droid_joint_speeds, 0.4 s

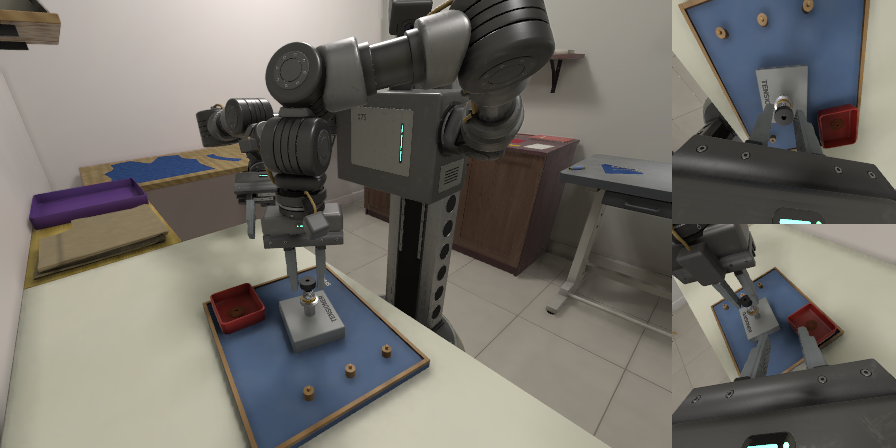R joints 89 14 -78 107 -57 -28 -62, 562 98 134, 47 65 -60, 81 -59 0, 40. L joints 120 24 -121 89 -72 27 24, 576 240 100, 0 0 -100, 79 -62 0, 29. Torso joints 578. Camera 816 581 388, -60 -68 -42, -74 67 -3

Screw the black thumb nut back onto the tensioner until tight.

[0.00, 0.00, 0.00, -0.01, 0.00, 0.00, -0.01, 0.64, -0.03, 0.01, 0.05, -0.02, -0.05, -0.02, 2.06, 0.73, 0.002]
